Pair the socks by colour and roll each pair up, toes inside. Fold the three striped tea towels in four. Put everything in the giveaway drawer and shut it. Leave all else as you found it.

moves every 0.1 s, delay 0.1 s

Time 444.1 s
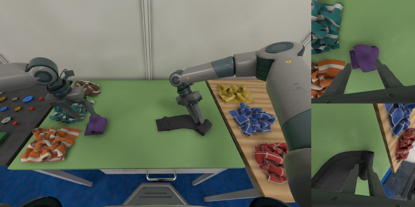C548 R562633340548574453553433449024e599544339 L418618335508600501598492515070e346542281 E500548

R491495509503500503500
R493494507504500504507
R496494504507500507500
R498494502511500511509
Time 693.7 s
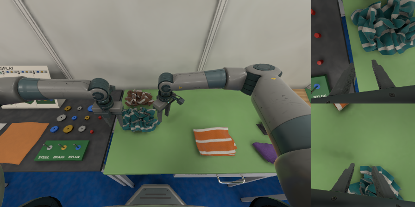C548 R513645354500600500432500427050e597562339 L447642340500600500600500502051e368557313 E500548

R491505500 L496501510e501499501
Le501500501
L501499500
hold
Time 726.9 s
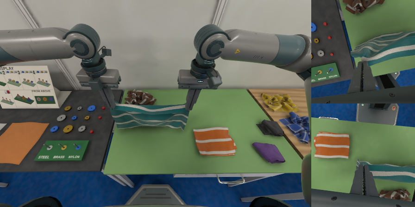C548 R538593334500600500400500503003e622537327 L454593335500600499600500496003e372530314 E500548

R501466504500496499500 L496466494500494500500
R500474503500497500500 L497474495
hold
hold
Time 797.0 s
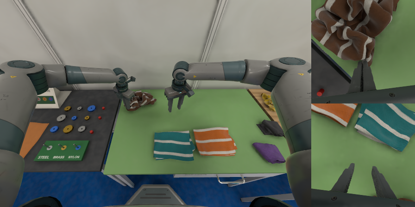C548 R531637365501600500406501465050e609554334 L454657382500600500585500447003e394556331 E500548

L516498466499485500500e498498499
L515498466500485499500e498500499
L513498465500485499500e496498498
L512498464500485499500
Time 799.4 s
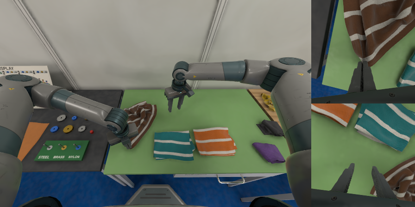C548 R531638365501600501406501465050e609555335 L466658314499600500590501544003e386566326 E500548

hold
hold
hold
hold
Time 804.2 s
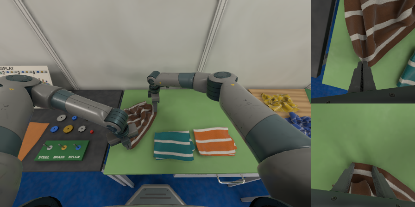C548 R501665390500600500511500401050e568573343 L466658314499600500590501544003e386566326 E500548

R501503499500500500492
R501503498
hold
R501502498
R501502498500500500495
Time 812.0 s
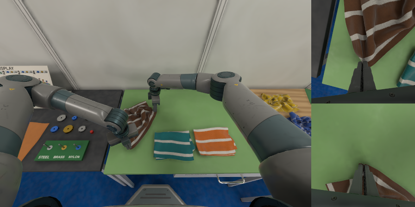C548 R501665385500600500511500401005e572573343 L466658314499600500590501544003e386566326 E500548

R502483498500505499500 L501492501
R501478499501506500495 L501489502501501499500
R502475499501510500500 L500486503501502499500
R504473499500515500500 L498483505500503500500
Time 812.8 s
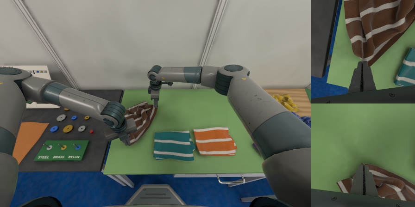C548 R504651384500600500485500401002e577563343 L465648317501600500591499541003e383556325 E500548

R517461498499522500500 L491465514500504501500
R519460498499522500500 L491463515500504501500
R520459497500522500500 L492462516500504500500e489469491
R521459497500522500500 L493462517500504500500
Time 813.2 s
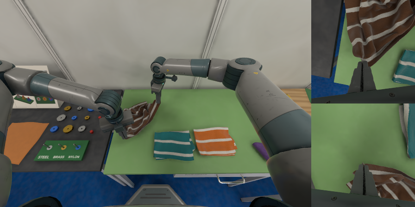C548 R509638384500600500462500408002e583556343 L462637322500600500593500537003e379547323 E500548

R521460496500522500500 L494462517500503500500
R521461497499522500500 L496463517500503501500
R520461497499521500500 L498464519500504501500
R520462496500520500500 L499464520500506500500
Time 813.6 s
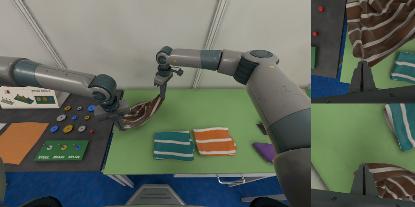C548 R514628383500600500443500418002e588551342 L460627327500600500594500534003e377541321 E500548

R522461495500519499500 L500463522500507500500
R523461493500519499500 L501461523501507500500
R524460492500518500500 L501460524501507500500
R524460491500518500500 L501460526501507501500
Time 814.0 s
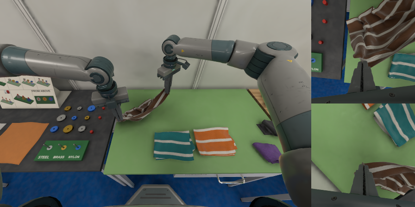C548 R522614382501600500425500434002e596542339 L459614335500600500596500526003e377532319 E500548

R525461491500518500500 L501461527500507501500e506479500
R525462491499519500500 L502462528500507501500
R526465490499519500500 L502464527500506500500
R526467489499519500500e520480488 L502467527500506500500
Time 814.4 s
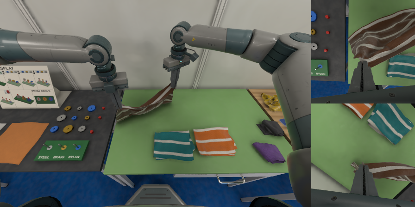C548 R529602380500600500413500451002e604536336 L459602344500600500598500519003e379526319 E500548

R526471489500518500500 L502470526501507500500
R524474489500518500500 L502473524501507500500
R523478489500516500500 L504477523501506500500
R523480488500514500500 L505480522500505500500
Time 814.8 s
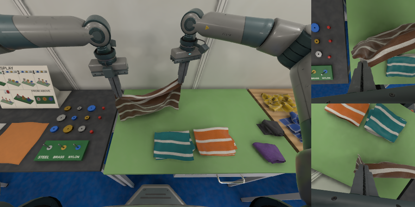C548 R536594377500600500406500467002e609531333 L460593351500600500599500513003e381523319 E500548

R523482487500513499500 L508483521500504500500
R523484486500512499500 L510484520500504500500
R522486485500512500500 L513486519501504501500
R522487485499512500500 L515487518501504501500
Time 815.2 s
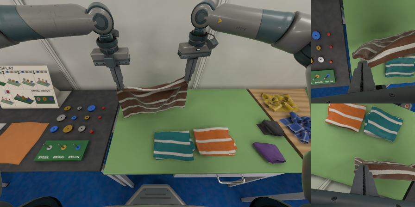C548 R545587373500600500401500483002e617527327 L462587359501600500600499507003e386521322 E500548

R521490484499512500500 L517490517501504500500
R520491485500511500500 L517492516500504500500e521495511
R514494488500508500500 L513495511
hold
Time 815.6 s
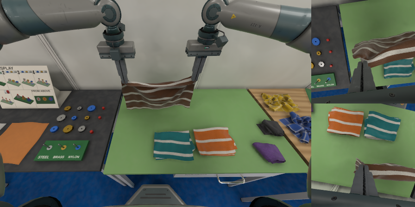C548 R551584369500600500400500496002e623526323 L467584365500600500600500503003e392519326 E500548

R503498496
hold
hold
L499499499
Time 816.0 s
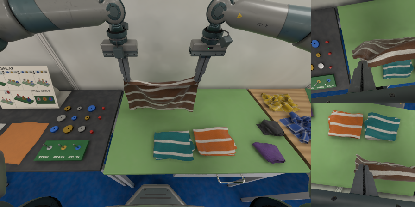C548 R553584368500600499400500498002e624526323 L469584366500600500600500502003e393519326 E500548

hold
hold
hold
L499499499
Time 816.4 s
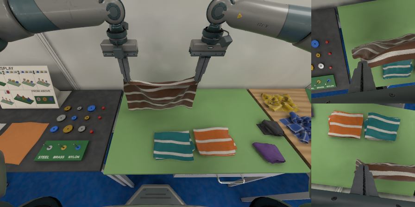C548 R553584368500600499400500498002e624526323 L469584366500600500600500502003e393519326 E500548

hold
hold
L499499498
hold
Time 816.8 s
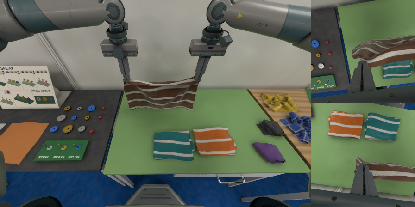C548 R553584368500600499400500498002e624526323 L468584367500600500600500502003e393519326 E500548

hold
hold
hold
hold
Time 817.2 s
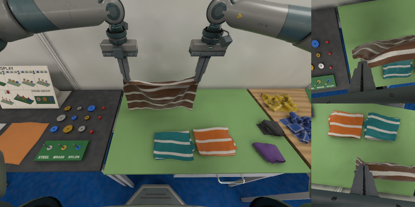C548 R553584368500600499400500498002e624526323 L468584366500600500600500502003e393519326 E500548

hold
hold
hold
hold
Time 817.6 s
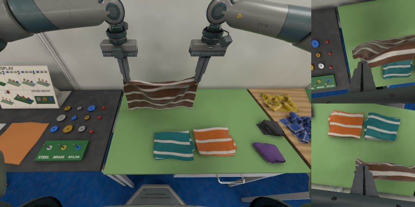C548 R552584368500600499400500498002e624526323 L468584366500600500600500502003e393519326 E500548

hold
hold
hold
hold
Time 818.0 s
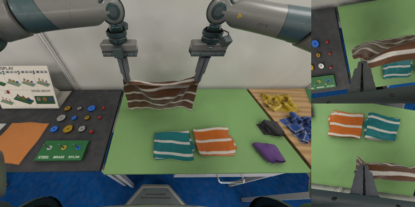C548 R552584368500600499400500498002e624526323 L468584366500600500600500502003e393519326 E500548

hold
hold
hold
hold
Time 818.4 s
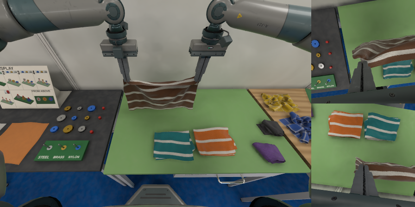C548 R552584368500600499400500498002e624526323 L468584366500600500600500502003e393519326 E500548

hold
hold
hold
R502500488 L500499488
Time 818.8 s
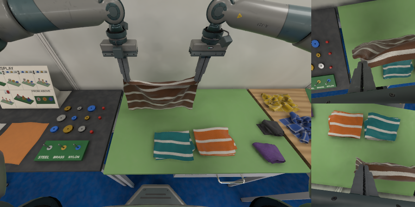C548 R552584368500600499400500498002e624526323 L468584366500600500600500502003e393519326 E500548

R504501477 L500500477
R506502469501500500500 L501501468
R506502466 L501503466
R505503468 L501504467500501500500
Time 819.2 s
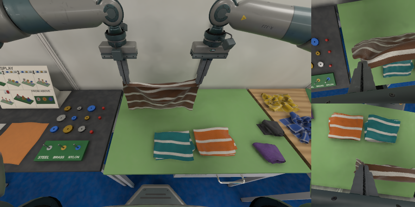C548 R554585361500600500400500498002e628526319 L469584360500600500600500502003e391518324 E500548

R503505471 L500506471
R502508473 L500509473
R501512474 L500512474
R500515475 L500516475
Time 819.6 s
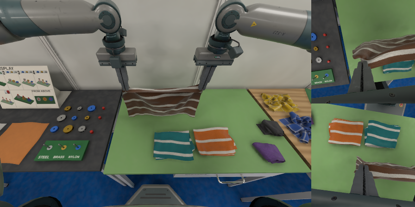C548 R555587353500600500400500498002e632528317 L469587351500600500600500501003e388519323 E500548

R500519476e506506496 L500519476e495506499
R500520480 L500520480
R500520486 L500520486
R500519495 L500519494
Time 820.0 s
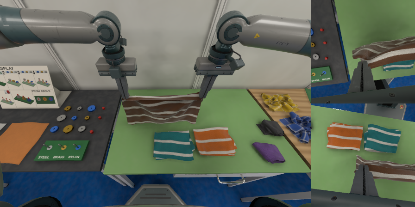C548 R555593346500600500400500498002e634530315 L469593344500600500600500501003e387521323 E500548

R500517504 L500517503
R499515513 L499515513
R499514520 L499514520
R499514525 L499514525
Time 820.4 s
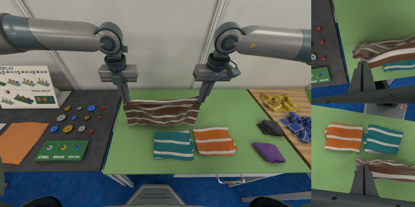C548 R555598347500600500400500498002e634532316 L469598345500600500600500501003e387524324 E500548

R499513527 L499513527
R500513527 L499513528
R500512527 L499512528
R500512527 L500512527
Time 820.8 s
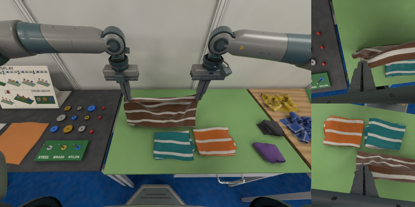C548 R555603356500600499400500498002e631536319 L469603354500600500600500501003e389528327 E500548

R499512528 L500512527
R499512528 L500513528e509508507
R499513528 L499514528
R500516528 L499516528
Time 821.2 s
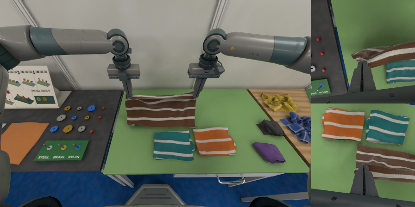C548 R555607365500600499400500498002e628539322 L469607364500600500600500501003e392531329 E500548

R500518528 L499518527501500500500
R499521528e485510512 L499521527
R499524527 L499523527
R499525527 L499525527
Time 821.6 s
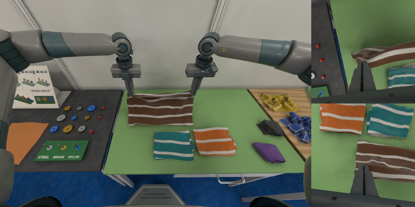C548 R555613374500600499400500498002e623542326 L468613373500600500600500501003e395535331 E500548

R500526526 L500526527
R500526526 L499527526
R500526525 L500526525
R500526524 L499526524
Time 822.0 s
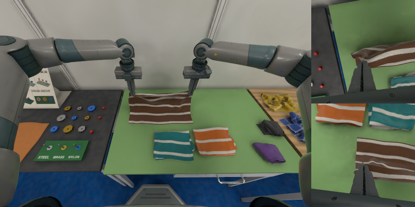C548 R554621382500600499400500498002e620545328 L468621380500600500600500501003e398540333 E500548

R500525523 L499525523
R499524523 L499524522
R499523522 L500523522
R499523522 L500523522e518515507
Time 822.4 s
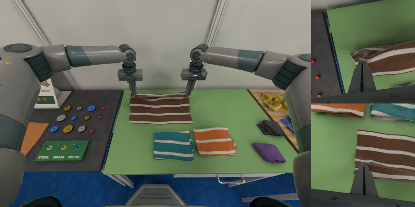C548 R554630391500600499400500498002e614552332 L468630389500600500600500501003e403547336 E500548

R500523521 L499523521
R500523520 L499523520
R500521519 L499522519
R500515513 L500515513
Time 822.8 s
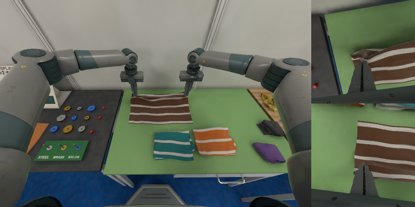C548 R554638398500600499400500498002e609556334 L468638396500600500600500501003e408552338 E500548

R499508507
hold
hold
hold
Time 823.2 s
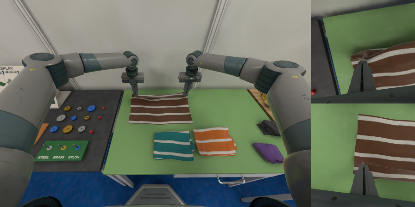C548 R554641400500600500400500498002e607558335 L468641399500600500600500501003e410553338 E500548

hold
R500499499
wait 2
R500499492 L499500493
R499499486 L499501487
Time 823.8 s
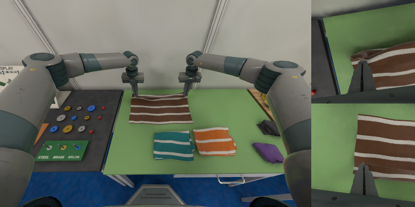C548 R554641400500600500400500498002e607558335 L468641399500600501600500501003e410553338 E500548

R499501481 L499502482
R499502478 L499502478499500500500
R500503477 L500503477
R500504476 L500504476
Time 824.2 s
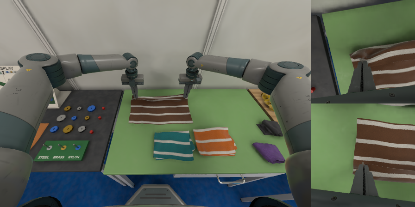C548 R554642396500600500400500498002e610558333 L468642395500600501600500502003e407553337 E500548

R500505475 L500506475e492500497
R499506473 L499507474
R499508471 L499508472
R500509470 L499510470
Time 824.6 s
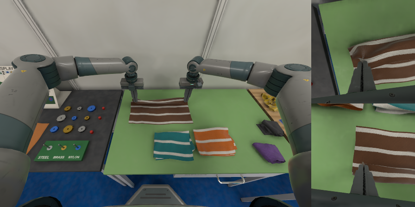C548 R554644387500600500400500498002e616559330 L468645386500600500600500502003e402554336 E500548

R500511470 L500511470
R500512470 L500512470
R500512471e508504495 L500512471
R499512472 L499512472e492507496
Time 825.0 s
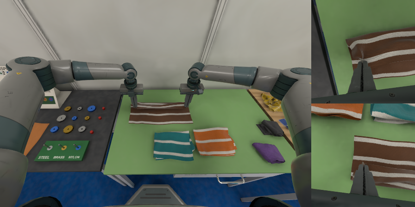C548 R554648378500600500400500498002e620561328 L468648377500600500600500502003e398556334 E500548

R500511474 L499512473e494506497
R499512474 L500511475e494504497
R500512475 L500512476
R500512476 L500512477
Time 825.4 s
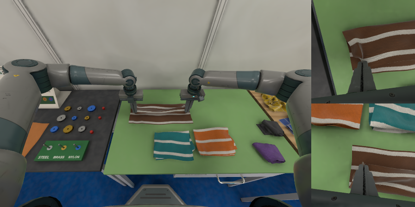C548 R554652370500600500400500498002e623561326 L468652369500600500600500502003e396556333 E500548

R500512478 L499512478
R499512479 L499512480
R499511481 L500511482
R499511484 L500511484
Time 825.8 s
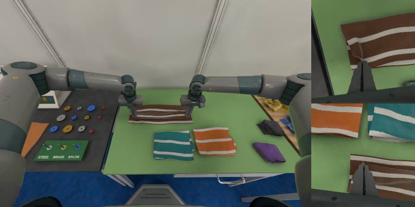C548 R554656364500600500400500498002e625563324 L468656363500600500600500502003e394559332 E500548

R500511487 L500511487
R500510490 L500511489
R500510492 L500510491
R500509493 L500509493
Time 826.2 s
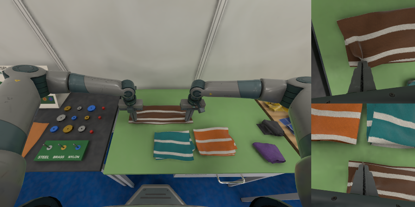C548 R554659360500600500400500498002e626566323 L468660359500600500600500502003e394561331 E500548

R500509494 L499509494
R500508495 L499508495
R500506497 L499506497
L500503498
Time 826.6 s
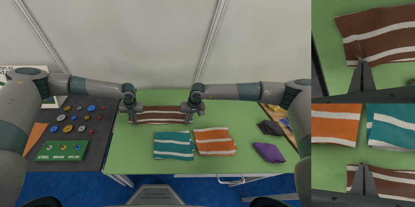C548 R554662358500600500400500498002e626567323 L468663357500600500600500502003e394563331 E500548

hold
hold
hold
R504499499500500499510 L496499499500500499510
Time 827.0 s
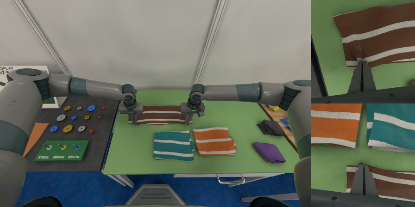C548 R554663358500600500400500498002e626568323 L468663357500600500600500502003e394563331 E500548

R508499499500500499523 L492499499500500499523
R511499499 L488499499e492497496
R511499499501500500513 L488499499500500500513
R509500499 L490499499
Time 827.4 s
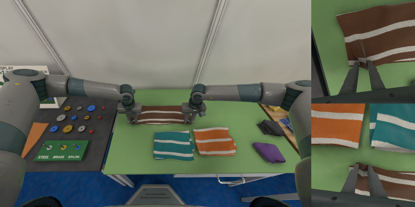C548 R557663358501600500400501498038e628567321 L465663357500600500600500502039e391563330 E500548

R508500499500500500513 L492499499501500500513
R507500499500500500500 L493499499
R505499499500500500504 L495499499500500500504
R503497499 L497497499
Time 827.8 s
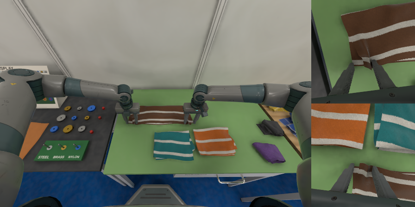C548 R559664358500600500400500498055e630567320 L463663357500600500600500502056e389562329 E500548

R501494499500500500504 L498495499500500500504
R500491499 L499492499
R499488500500500500510 L500489499500500500510
R496484504 L504485499
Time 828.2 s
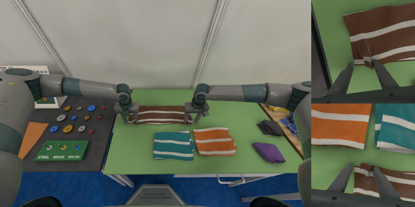C548 R560662358500600500400500498069e630566320 L462662357500600500600500502070e389561329 E500548

R492480510500500500510 L509481500500500500510
R486476520 L516476501
R482474526e478485519 L521474501
R485479522e481487516 L517480500
